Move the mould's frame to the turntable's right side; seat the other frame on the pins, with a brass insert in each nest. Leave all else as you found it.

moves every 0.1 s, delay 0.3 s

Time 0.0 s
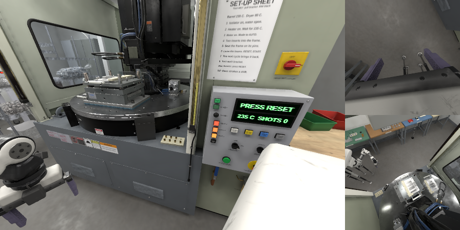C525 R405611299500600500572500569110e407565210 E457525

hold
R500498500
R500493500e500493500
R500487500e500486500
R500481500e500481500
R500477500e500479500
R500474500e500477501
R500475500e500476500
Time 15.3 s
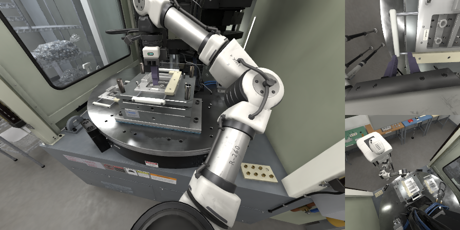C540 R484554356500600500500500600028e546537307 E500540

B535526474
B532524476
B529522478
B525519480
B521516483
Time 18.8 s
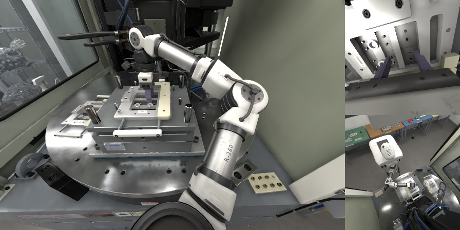C540 R476575358500600500497500600068e547547311 E500540

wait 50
R500499500
R500496499
R500492499500500501500
R500488498
R500484498
R500481498500500502500
R500480498
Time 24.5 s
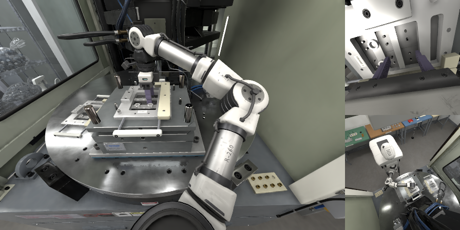C540 R476575357500600500497500600068e547546310 E500540

R500482498
R500482498e495490497
R500482498
R500481498
R500480498
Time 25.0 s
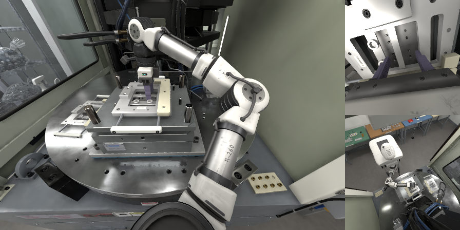C540 R476570357498600500497500600068e546545310 E500540

R500476498
R500469498
R500467498e488483496
R500470497500500499500
R501478497
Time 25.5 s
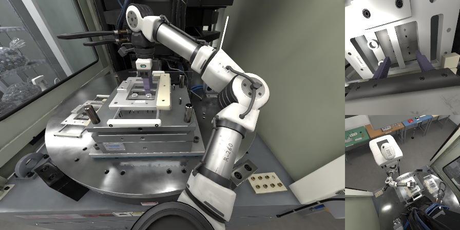C540 R476562357498600500497500600068e544542309 E500540

hold
R501492499
hold
hold
hold
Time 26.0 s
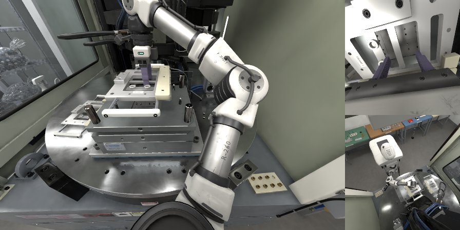C540 R476554357499600500497500600068e540537308 E500540

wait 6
R508491498
R519491498e508496492
R534492499e517495486
R544491499e521495482
R550491499500501499500e523495479
